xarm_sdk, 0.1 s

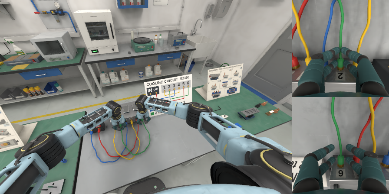R 509 -107 56, 0 0 -100, -3 100 0, 26, tips 18 -21 131, 19 21 131, -19 21 131, -19 -21 131. L 506 61 57, -1 0 -100, -3 100 0, 0, tips 19 8 132, 19 -8 132, -19 -13 131, -19 13 131. Base. Camera 128 -22 715, 67 -19 -71, -27 -96 0
right.set_servo_cartesian([509.0, -106.9, 56.1, -179.9, -0.2, -178.1])
right.set_gripper_position(200)
right.move_thumb(18.3, -21.5, 130.9)
right.move_index(18.6, 21.0, 130.8)
right.move_middle(-18.6, 21.1, 131.1)
right.move_ring(-18.6, -21.0, 131.1)
left.set_servo_cartesian([506.3, 61.4, 56.7, -180.0, -0.7, -178.3])
left.set_gripper_position(1)
left.move_thumb(18.6, 8.4, 131.9)
left.move_index(18.6, -8.0, 131.7)
left.move_middle(-18.6, -12.5, 130.6)
left.move_ring(-18.6, 13.3, 131.2)
base.move(0.0, 0.0, 0.0)

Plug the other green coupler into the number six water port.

right.set_servo_cartesian([510.9, -106.9, 54.9, -179.9, -0.3, -178.2])
right.move_thumb(18.3, -22.1, 131.4)
right.move_index(18.6, 21.0, 130.7)
right.move_middle(-18.6, 21.4, 130.8)
right.move_ring(-18.6, -21.4, 130.9)
left.set_servo_cartesian([504.5, 61.4, 55.7, -179.9, -0.3, -178.4])
left.set_gripper_position(0)
left.move_thumb(18.3, -20.0, 113.6)
left.move_index(18.6, 31.5, 101.7)
left.move_middle(-18.6, 25.2, 105.0)
left.move_ring(-18.6, -25.4, 104.5)
base.move(0.2, 0.0, 0.0)
